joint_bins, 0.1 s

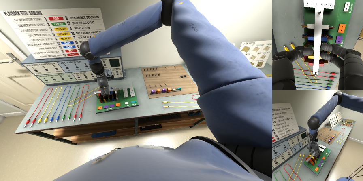R joints 103 3 -110 105 -69 7 7, 620 171 113, 1 0 -100, -100 -7 -1, 22, tips 0 -24 158, 15 20 160, -15 20 160. Torso joints 703. Base. Head -7 52. Camera 132 -11 712, 61 -7 -79, -12 -99 0

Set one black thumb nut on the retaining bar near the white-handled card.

128 128 128 128 128 128 128 54 128 128 128 128 128 128 128 128 128 128 128 128 128 128 128
